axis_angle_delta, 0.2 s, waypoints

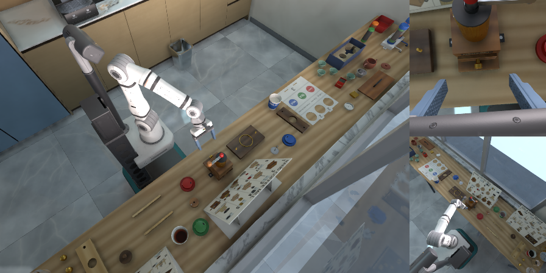R 226 -365 149, 2 -42 -91, -100 -3 -1, 90. Base. Camera -147 -802 1212, 32 39 -87, 78 -62 1

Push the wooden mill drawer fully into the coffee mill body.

done
